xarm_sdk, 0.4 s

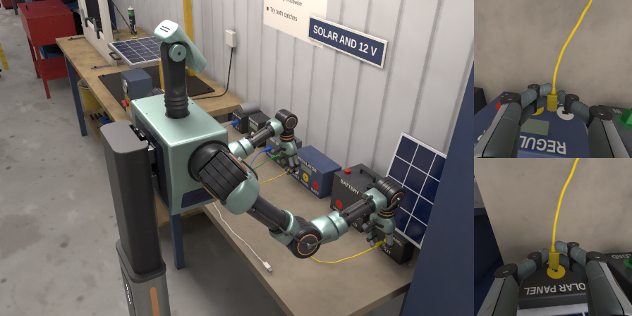R 607 -315 938, 8 7 -99, -3 100 7, 7, tips 0 -13 144, 12 10 146, -12 14 146. L 600 197 949, 8 -6 -100, -7 100 -7, 7, tips 0 14 144, 12 -9 146, -12 -13 146. Base. Camera -342 -1065 1964, 41 75 -52, 87 -49 -1
right.set_servo_cartesian([607.2, -314.8, 938.2, 176.2, 4.4, -178.8])
right.set_gripper_position(50)
right.move_thumb(0.0, -12.7, 144.1)
right.move_index(11.5, 10.1, 145.5)
right.move_middle(-11.5, 13.6, 146.3)
left.set_servo_cartesian([600.4, 197.1, 949.2, -176.3, 4.3, -175.6])
left.set_gripper_position(50)
left.move_thumb(0.0, 13.6, 143.9)
left.move_index(11.5, -8.6, 145.5)
left.move_middle(-11.5, -13.4, 146.0)
base.move(0.0, 0.0, 0.0)

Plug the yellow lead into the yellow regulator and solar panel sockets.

right.set_servo_cartesian([613.6, -310.9, 917.2, 175.9, 4.5, -176.4])
right.set_gripper_position(0)
right.move_thumb(0.0, 9.8, 131.4)
right.move_index(11.5, -8.0, 136.8)
right.move_middle(-11.5, -5.7, 136.9)
left.set_servo_cartesian([610.0, 159.6, 920.6, -176.3, 4.2, -178.1])
left.set_gripper_position(0)
left.move_thumb(0.0, -8.6, 132.1)
left.move_index(11.5, 8.8, 137.1)
left.move_middle(-11.5, 5.5, 137.5)
base.move(-0.1, 0.1, 0.0)
